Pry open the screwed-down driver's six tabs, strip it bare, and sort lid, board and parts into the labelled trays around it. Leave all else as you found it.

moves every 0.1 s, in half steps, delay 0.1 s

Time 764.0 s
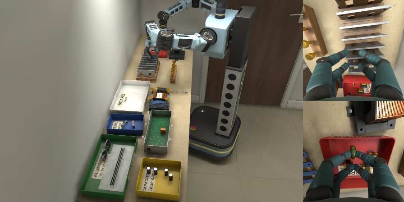C539 R512745732499600496473496404004t519490630i519510629m481505630r481496630e580674769 L491731663504600499404504527021t519519631i519482631m481482631r481519631e511667590

R504538500t500530480i499457462m500459460r500542458 L503498501
R503522501t500512495i500482491m500482490r500518490
Rt500499500i500501500m500501500r500499500
Rt500497500i500503500m500503500r500497500
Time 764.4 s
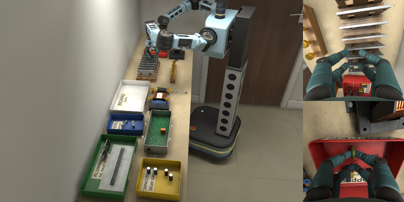C539 R512753732499600496473496404005t519489630i519510629m481505630r481496631e579677769 L491731663504600499404504527021t519519631i519482631m481482631r481519631e511667590

Rt500496500i500505500m500504500r500495500
Rt500492500i500508501m500510500r500488500
Ri500508501m500510500
Rt500497500i500503501r500491500
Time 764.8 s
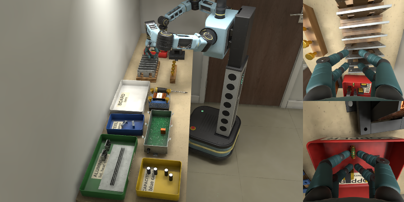C539 R512753732499600496473496404016t519484630i519516630m481511631r481490631e579677769 L491731663504600499404504527021t519519631i519482631m481482631r481519631e511667590

hold
Rt500501501
hold
hold
hold
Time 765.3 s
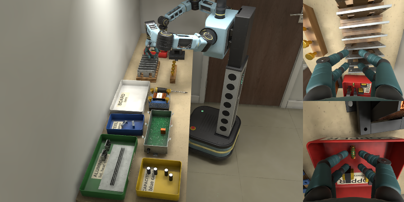C539 R512753732499600496473496404022t519481631i519519631m481518631r481481631e579677769 L491731663504600499404504527021t519519631i519482631m481482631r481519631e511667590

hold
R502476499 L499494489500498500500t500502500i500497500m500497500r500502500
R502450499 L494490477500494500500
R502410499 L486490449500486500500m500498500r500502500
R504384498 L476492425503478501500
R504382498 L467496390503468501500
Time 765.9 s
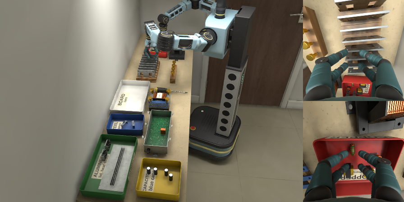C539 R512748732499600496473496404022t519481631i519519631m481518631r481481631e579675769 L490730660504600499403504524025t519521631i519479631m481479631r481520631e512668588

R504400500 L461498362503458501500
R503434501 L460500338503452501500
L461500324503448501500
L466500317503446501500
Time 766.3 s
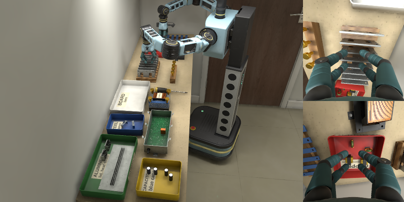C539 R512731732499600496473496404022t519481631i519519631m481518631r481481631e581668769 L483729641503600502400503505026t519521631i519479631m481479631r481521631e520674573

L473500317503444501500
L481500315501442502500
L489500314501442502500e587572451
L495500313502442504500e583566460
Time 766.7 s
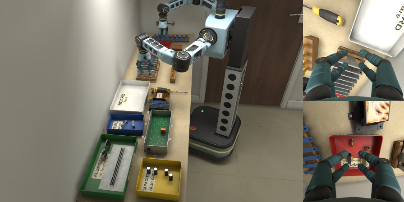C539 R512730732499600496473496404022t519481631i519519631m481518631r481481631e581668769 L478729613502600506403503476026t519521631i519479631m481479631r481521631e534685559

L503500316502444504500e577564471
L510502315501444502500e571552478
L517500316499444503500e568526480
L524500317499442503500e566506481
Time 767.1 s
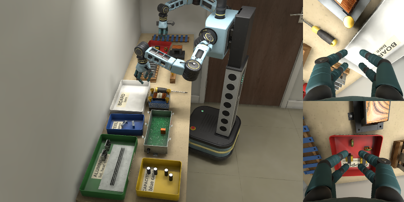C539 R512730732499600496473496404022t519481631i519519631m481518631r481481631e581668769 L476729585498600508415503448026t519521631i519479631m481479631r481521631e546695554

L530498317499442503500e562492482
L536496316500444504500e555490486
L543496315498444505500e551482487
L552496316498444505500e544488491
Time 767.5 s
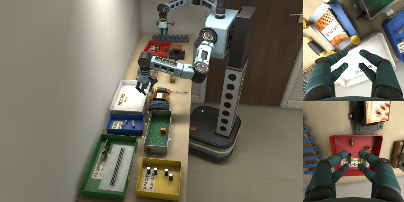C539 R512730732499600496473496404022t519481631i519519631m481518631r481481631e581668769 L480730556495599509434503425026t519521631i519479631m481479631r481521631e556696551

L558496319498442505500e534490493
L565496325498444505500e524494495
L566498333497448503500e513494499
L563504354497454503500
